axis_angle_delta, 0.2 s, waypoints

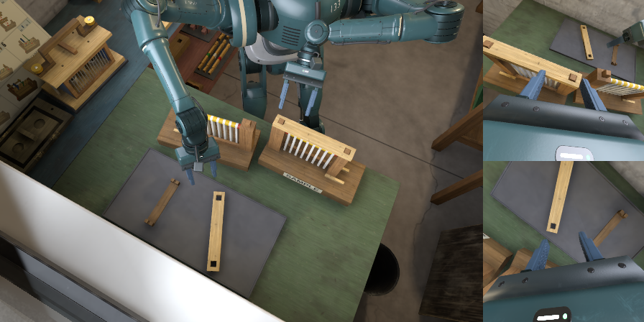R 486 -417 1009, 35 -1 -94, 18 -98 8, 58. L 372 -119 1103, 65 -37 -66, -50 -87 0, 68. Base. Camera 825 -390 1907, -37 10 -92, 22 98 1

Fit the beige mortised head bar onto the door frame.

right position: 4.6 0.3 -2.4; rotation: 0.18 -0.44 -0.88 9.1
left position: 0.0 0.0 0.0; rotation: -0.56 0.48 -0.67 0.1
base: 0.0 0.0 0.0
